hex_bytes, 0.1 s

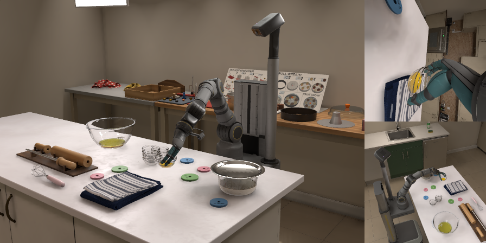R -65 496 1440, -60 80 4, -7 0 -100, 72, tips 15 -5 104, 18 79 105, 3 81 105. Base. Camera 614, 0 24 97, 100 2 0

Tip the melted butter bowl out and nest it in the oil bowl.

76C735820847800865492800800800800800800800800800800800800
